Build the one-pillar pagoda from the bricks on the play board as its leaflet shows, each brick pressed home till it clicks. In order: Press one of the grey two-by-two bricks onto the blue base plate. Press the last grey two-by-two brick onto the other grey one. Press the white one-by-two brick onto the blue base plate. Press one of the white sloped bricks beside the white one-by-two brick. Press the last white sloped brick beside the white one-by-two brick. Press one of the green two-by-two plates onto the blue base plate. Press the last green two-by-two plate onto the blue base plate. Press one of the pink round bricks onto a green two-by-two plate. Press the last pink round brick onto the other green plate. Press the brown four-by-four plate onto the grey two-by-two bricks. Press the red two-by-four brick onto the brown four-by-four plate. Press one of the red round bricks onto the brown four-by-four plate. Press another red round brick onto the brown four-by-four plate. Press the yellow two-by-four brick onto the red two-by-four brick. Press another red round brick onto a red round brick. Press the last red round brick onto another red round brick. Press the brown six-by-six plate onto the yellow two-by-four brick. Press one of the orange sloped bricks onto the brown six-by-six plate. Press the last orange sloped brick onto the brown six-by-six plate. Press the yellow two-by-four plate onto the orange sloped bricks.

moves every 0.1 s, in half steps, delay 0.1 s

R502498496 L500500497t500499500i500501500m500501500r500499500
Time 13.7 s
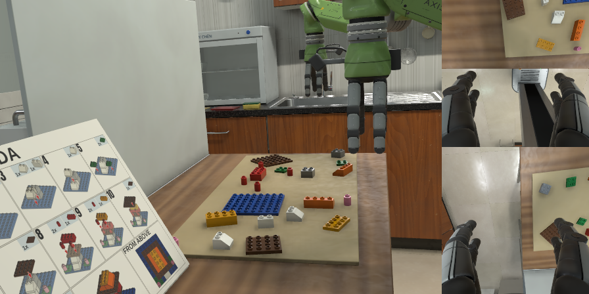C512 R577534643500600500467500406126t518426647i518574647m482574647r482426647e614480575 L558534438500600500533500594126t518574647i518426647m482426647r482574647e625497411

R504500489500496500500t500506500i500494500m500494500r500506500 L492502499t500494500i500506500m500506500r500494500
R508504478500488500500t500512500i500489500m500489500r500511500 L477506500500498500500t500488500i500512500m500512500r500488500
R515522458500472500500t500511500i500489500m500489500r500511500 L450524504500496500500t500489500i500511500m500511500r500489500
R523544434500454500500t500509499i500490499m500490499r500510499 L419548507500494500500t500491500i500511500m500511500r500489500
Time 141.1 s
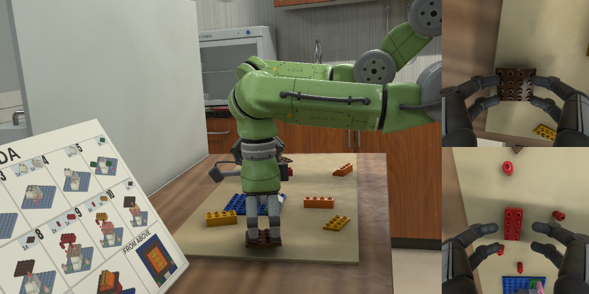C512 R520576566500600500597500474049t518467632i518533632m482533632r482467632e592514539 L514578452500600500506500600047t518532633i518469631m482468631r482532631e588517432

L501476557500508500500
L501478580500510500500
L502478597500512500500
L502480607502514499500
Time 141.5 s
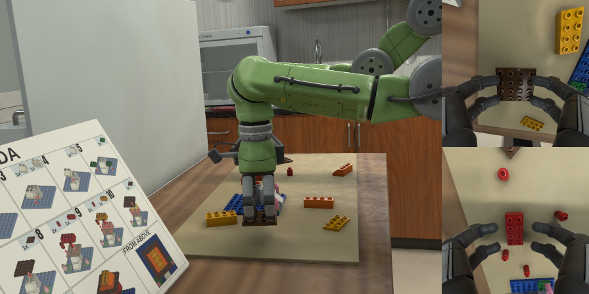C512 R520577567500600500595500470049t518467632i518533632m482533632r482467632e592514539 L514572466500600499513501599047t518532633i518469631m482468631r482532631e584515438

L503478609502512499500
L503478609501510502500
L502482607501510502500
L502486597503508500500
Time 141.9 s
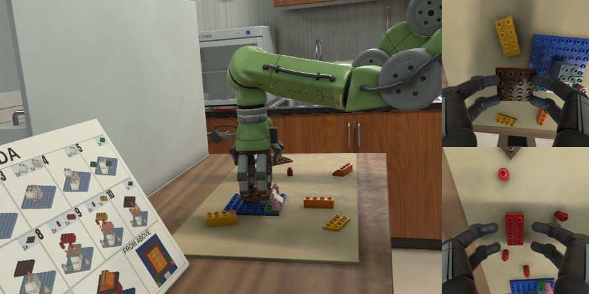C512 R520577567500600500595500470049t518467632i518533632m482533632r482467632e592514539 L514568493500600499523501597047t518532633i518469631m482468631r482532631e577511449

L502494584
L502502562503502500500
L502508539502502499500
L501508517
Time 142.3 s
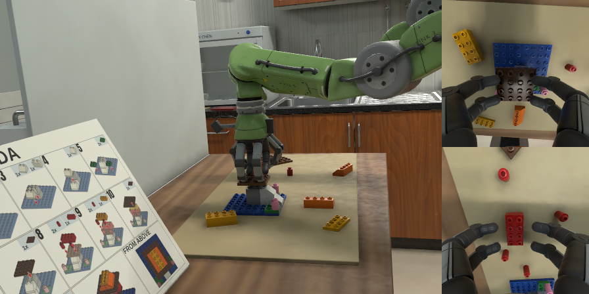C512 R520577567500600500595500470049t518467632i518533632m482533632r482467632e592514539 L514568507500600499525501597047t518532633i518469631m482468631r482532631e572508457

hold
hold
hold
L502498499501500502500
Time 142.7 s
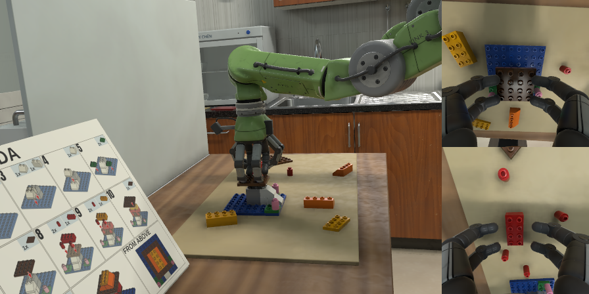C512 R520577567500600500595500470049t518467632i518533632m482533632r482467632e592514539 L514569508501600499525500597047t518532633i518469631m482468631r482532631e572508458

L502498499
hold
hold
R502498496 L499504496
L499508493
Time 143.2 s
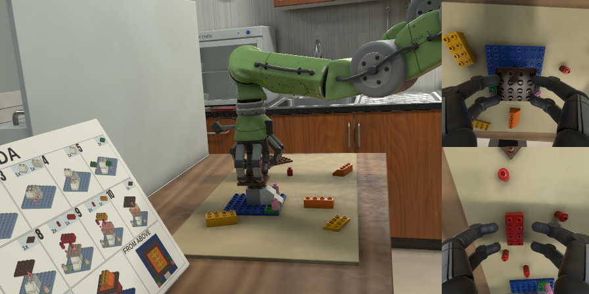C512 R520577567500600500595500470049t518467632i518533632m482533632r482467632e592514539 L514569508500600500525500597047t518532633i518469631m482468631r482532631e572509457

L501508494
L500508497
L502504499
hold
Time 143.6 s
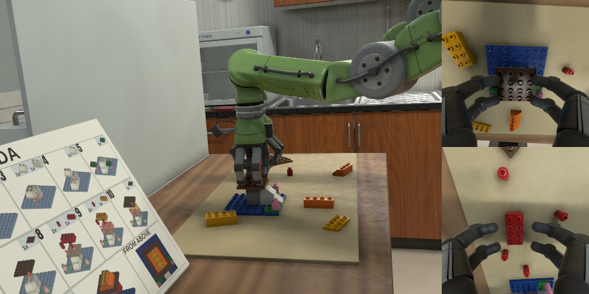C512 R520577567500600500595500470049t518467632i518533632m482533632r482467632e592514539 L514570508500600500525500597047t518532633i518469631m482468631r482532631e572509457

hold
L502498499
L502496499
L502498499
L502502499
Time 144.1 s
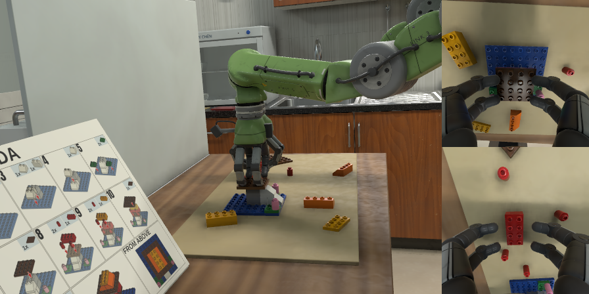C512 R520577567500600500595500470049t518467632i518533632m482533632r482467632e592514539 L513570508500600500525500597047t518532633i518469631m482468631r482532631e572509457

hold
R502498499 L503502498
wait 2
L503510498
L505518496499500498500
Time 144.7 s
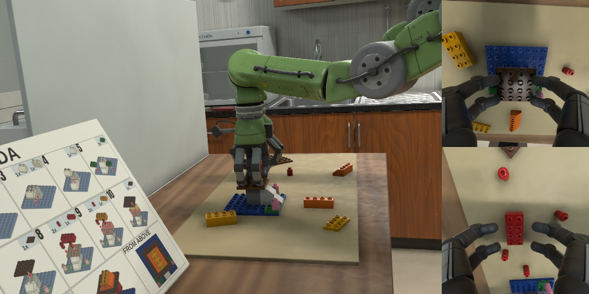C512 R520577567500600500595500470049t518467632i518533632m482533632r482467632e592514539 L513571508500600500525500597047t518532633i518469631m482468631r482532631e572509457

L506526495498500497500
L506532495498500494500
L508532494
L507528492
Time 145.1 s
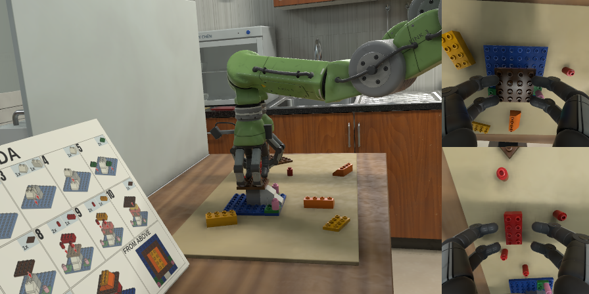C512 R520577567500600500595500470049t518467632i518533632m482533632r482467632e592513539 L514571508501600500525499597047t518531631i518468630m482467630r482532630e571508458

L505518494497500500500
L505506496500500503500
L505504496
hold
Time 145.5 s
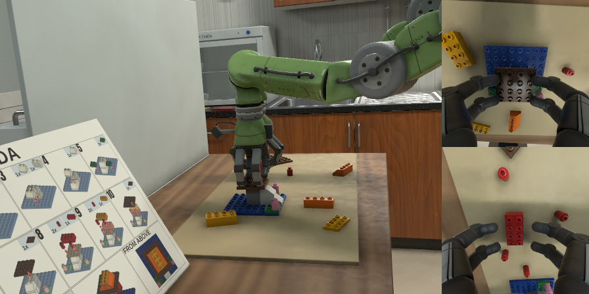C512 R520577567500600499595500470049t518467632i518533632m482533632r482467632e592514539 L514571508500600500525500597047t518531632i518468631m482467630r482532631e572509457

hold
hold
L503500498
L502494499
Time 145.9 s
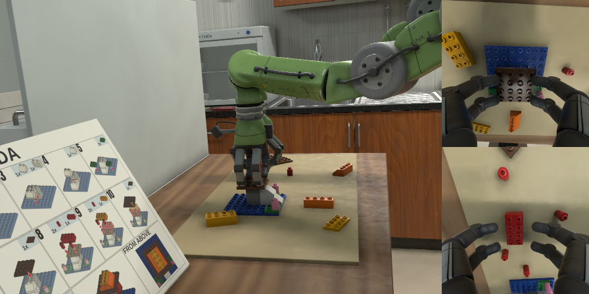C512 R520577567500600500595500470049t518467632i518533632m482533632r482467632e592514539 L514571508500600500525500597047t518532633i518469631m482468631r482532631e572509457

L502494499
L502496499501502502500
L503502498
L503504498
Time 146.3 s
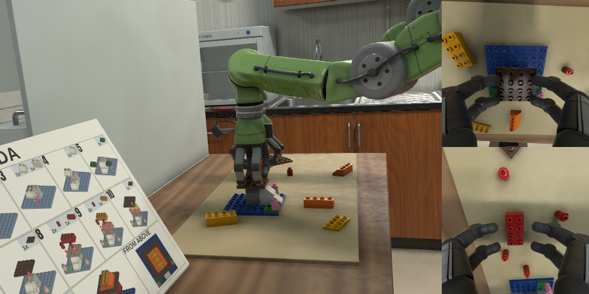C512 R520577567500600500595500470049t518467632i518533632m482533632r482467632e592514539 L514570508500600500526500597047t518532633i518469631m482468631r482533631e572509457

L503504498
hold
hold
L503510498
L504518495499500498500
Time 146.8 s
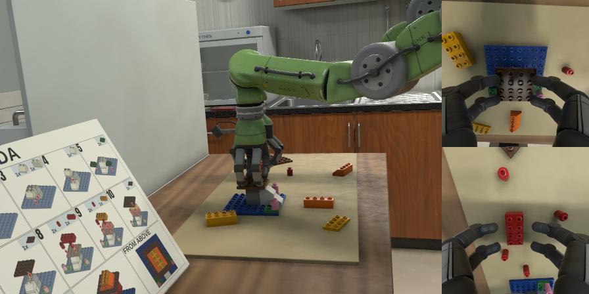C512 R520577567500600500595500470049t518467632i518533632m482533632r482467632e592514539 L514571508500600501526499597047t518532633i518469631m482468631r482533631e572509457

L504524495498502497500
L505530494496502495500
L505526494
L505522494
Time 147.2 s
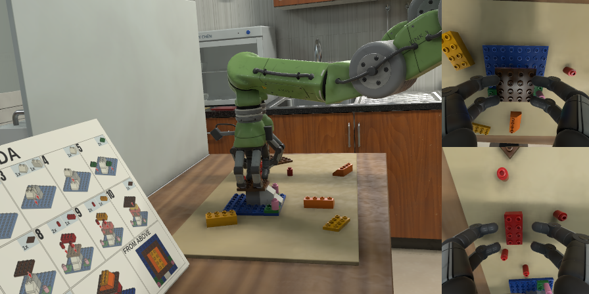C512 R520577567500600500595500470049t518467632i518533632m482533632r482467632e592514539 L514572508501600500526500597047t518532632i518468631m482467630r482532630e571509458

L505512494500500500500
L504500495500500503500
L504498495500500503500
hold
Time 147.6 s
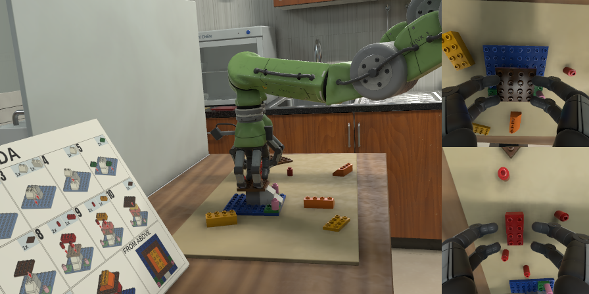C512 R520577567500600499595500470049t518467632i518533632m482533632r482467632e592514539 L514572508500600501526499597047t518532633i518469631m482468631r482533631e572510457

hold
L503500498
hold
hold
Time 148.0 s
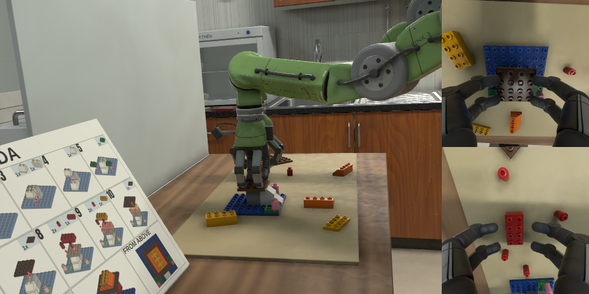C512 R520577567500600500595500470049t518467632i518533632m482533632r482467632e592514539 L514572508500600500526500597047t518532633i518469631m482468631r482533631e572510457

R500514500 Lt500498499i500503499m500504499r500496499
R500528500503500500500 L502498499t500499500i500501500m500501500r500499500
R502526499 Lt500501501i500499500m500499501r500501501
R502518499 Lt500501502i500498500m500498503r500502503
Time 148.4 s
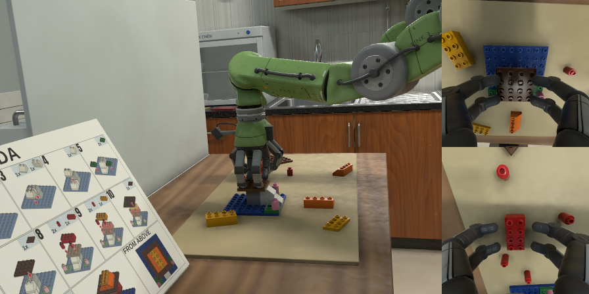C512 R520582567500600501595500470049t518467632i518533632m482533632r482467632e592514539 L514572508500600500526500597047t518532633i518469631m482468631r482533631e572510457

L503494498t500503504i500497502m500497504r500503504
R502500499 L503492498t500504505i500496503m500497505r500503505
R502498499500502500500 L502494499t500507506i500496505m500497505r500503505
Lt500507504
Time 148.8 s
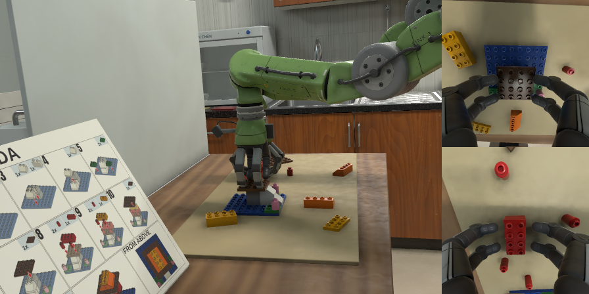C512 R520583567500600501595500469049t518467632i518533632m482533632r482467632e592514539 L514570508500600500526500597056t518536639i518464635m482463637r482537637e573509457

Lt500501500i500497504
hold
hold
R503498498
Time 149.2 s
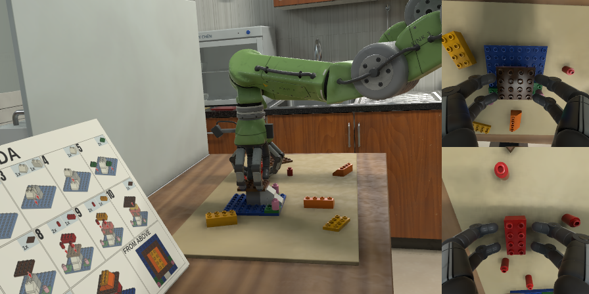C512 R519583567500600501595500469049t518467632i518533632m482533632r482467632e592514539 L514570508500600500526500597060t518537639i518461639m482463639r482538639e573509457

L502498496i500501500m500499500
hold
hold
hold
R502500499t500506498i500495498m500495498r500505498 L500492497
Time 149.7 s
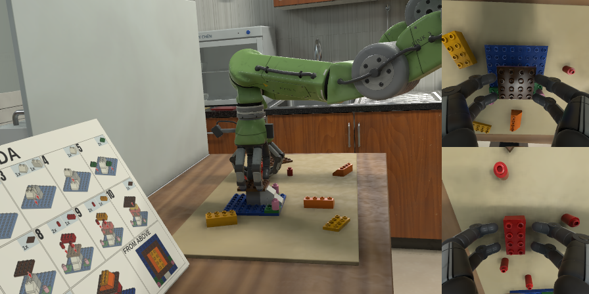C512 R520583567500600501595500469049t518467632i518533632m482533632r482467632e592514539 L514570508500600500526500597059t518537639i518462639m482462639r482538639e573509457

Rt500511498i500489498m500489498r500511498 L502484496
R502500499t500511499i500489499m500489499r500511499 L500480487500504500500
Rt500510500i500488500m500489500r500512500 L498480471500510500500
Rt500500499i500498499m500498499r500502499 L494486446500518500500
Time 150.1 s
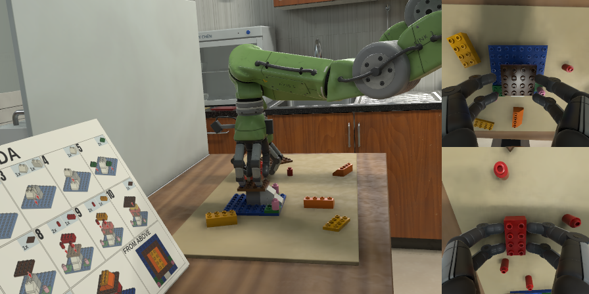C512 R519583567500600500595500469027t518479631i518522631m482523632r482479631e592514539 L513566503500600501531500595059t518537639i518462639m482462639r482538639e573509455

Rt500505496i500489494m500489494r500510495 L492490421500524500500
R503496498t500512492i500480487m500480487r500519488 L488496396500530500500
R502492499t500515492i500477486m500476486r500523486 L486500384499534498500
R502484499m500478487 L488504390497530500500
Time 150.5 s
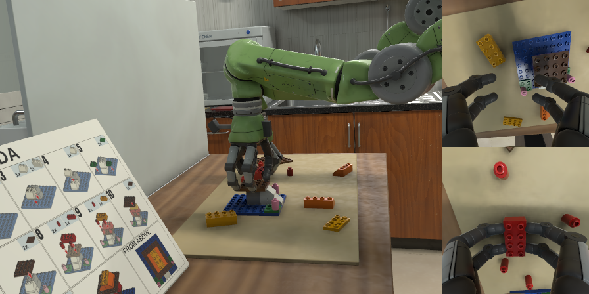C512 R520582567500600501595500469026t518479629i518521629m482521629r482479629e592514539 L511566484500600501549499587059t518537639i518462639m482462639r482538639e577511444

R500474497 L490506409497524500500
R499470488 L494508436497518500500
R499470476500498500500 L496508462497510500500
R494470454 L499506483
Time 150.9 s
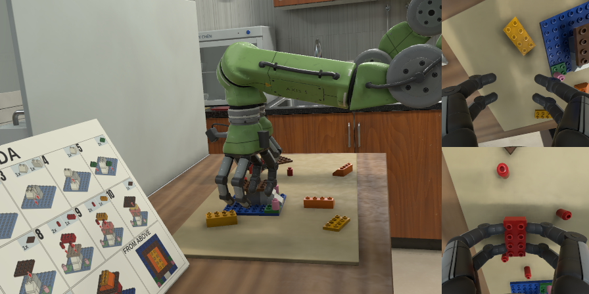C512 R519576563500600501595501470026t518479629i518521629m482521629r482479629e592514538 L509568469500600500561500579059t518537639i518462639m482462639r482538639e580511439

R489470433500498500500
R486470410500498500500 L502500499500500500500
R485472395499496498500
R483472389 L502498499
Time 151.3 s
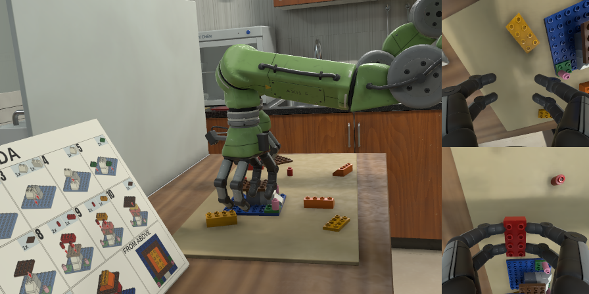C512 R516570546500600501596500472026t518479629i518521629m482521629r482479629e592514530 L509568469500600500561500579059t518537639i518462639m482462639r482538639e580511439

R481472388499496498500
R483476389498496501500
R484484394498496501500
R486492407
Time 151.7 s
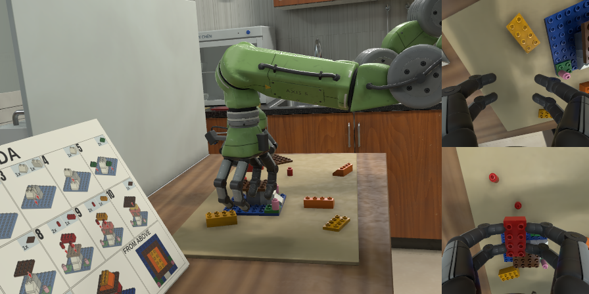C512 R511566519500600501597500474026t518479629i518521629m482521629r482479629e589513521 L509568469500600500561500579059t518537639i518462639m482462639r482538639e580511439

R488498423
R492506448
R495508468
R502508486
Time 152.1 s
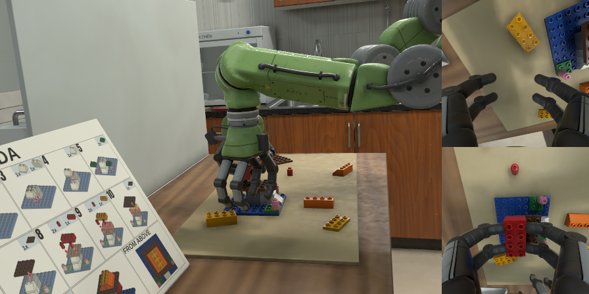C512 R509567509500600501597500474026t518479629i518521629m482521629r482479629e586511516 L509568468500600500561500579059t518537639i518462639m482462639r482538639e580511439

R502500496498498501500
R503498500
hold
hold
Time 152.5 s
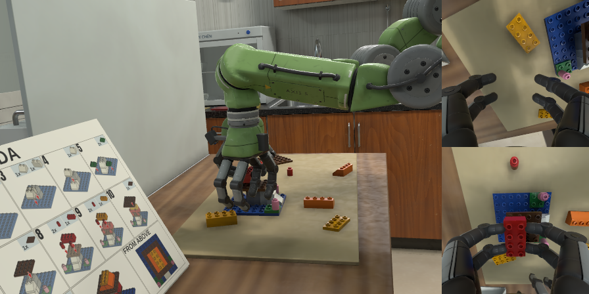C512 R509567509500600500597500475026t518479629i518521629m482521629r482479629e586511516 L509568468500600500561500579059t518537639i518462639m482462639r482538639e580511439

hold
R501498502
R502498503 L502498503
hold
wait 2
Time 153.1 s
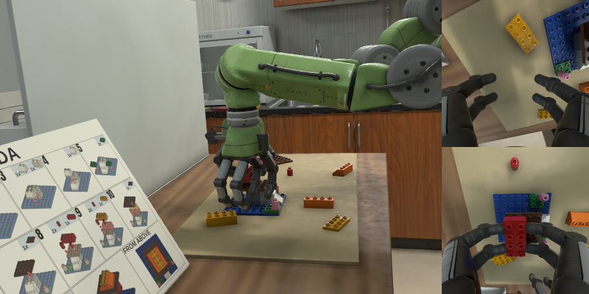C512 R509567509500600500597500475026t518479629i518521629m482521629r482479629e586511516 L509568469500600500561500579059t518537639i518462639m482462639r482538639e580511439

Lt500502501i500498501m500498501r500502501
Rt500514492m500478489 Lt500511506i500490506m500490506r500510506
Lt500524508i500480508m500481508r500520508
Lt500530506i500475507m500475507r500525507
Lt500520503i500479503m500479503r500521503
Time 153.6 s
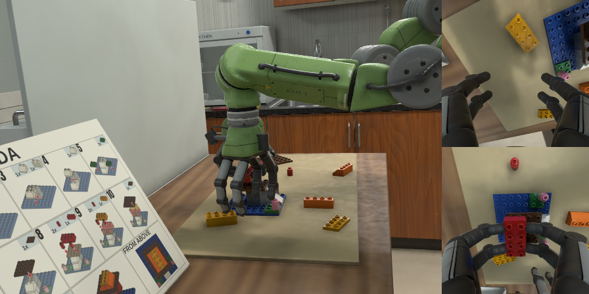C512 R509567509500600500597500475026t518479629i518521629m482521629r482479629e586511516 L509568469500600500561500579113t519567647i518437647m482437647r482563648e580511439

Li500485500m500484500r500515500
Lt500506499i500492499r500508499
hold
Lt500502499
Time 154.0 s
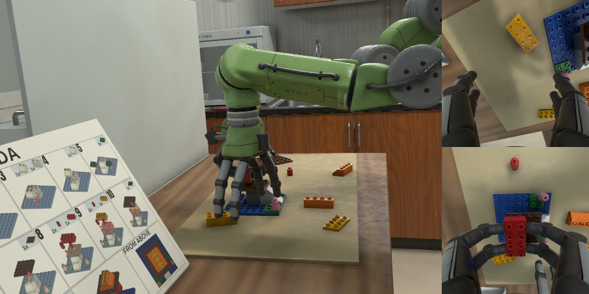C512 R509567509500600500597500475026t518479629i518521629m482521629r482479629e586511516 L509568469500600500561500579126t519574647i518426647m482426647r482574647e580511439

R503500500 Lt500492500i500504500m500504500r500496500
R503506500501502502500 Lt500487500i500510500m500510500r500491500
R501512502502502503500 L503496500t500488500i500512500m500511500r500489500
R501512502 Lt500492499i500511499m500510499r500489499
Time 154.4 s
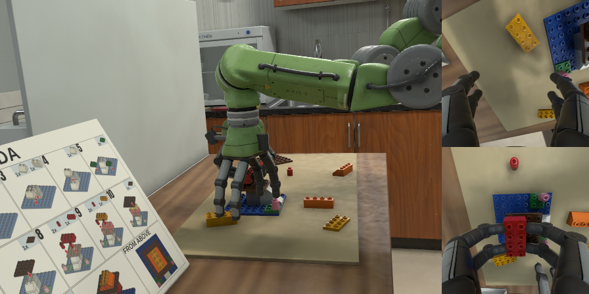C512 R509569509499600501597502474026t518479629i518521629m482521629r482479629e587512516 L509568469500600500561500579107t519561647i518438647m482437647r482563647e580511439

R503508500 Lt500495500i500511500m500510500r500489500
Lt500496500i500512500m500511500r500489500
Lt500495500i500512500m500511500r500488500
Lt500494500i500512500m500511500r500489500
